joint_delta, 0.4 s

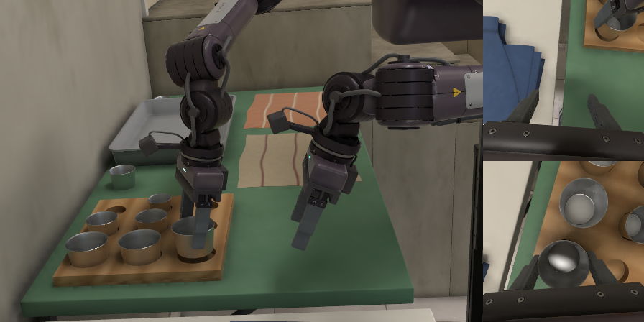R joints 71 -15 -102 58 -65 -22 136, 458 166 63, 20 9 -98, 39 -92 0, 70. L joints -47 -2 24 143 -56 -63 42, 279 265 113, 39 0 -92, 0 -100 0, 75. Torso joints 837. Base. Camera 272 1133 556, 9 -93 -36, -99 -7 -8

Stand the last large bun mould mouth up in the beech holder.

R496500497497506499497497 L500500500500500500500500 B500500500
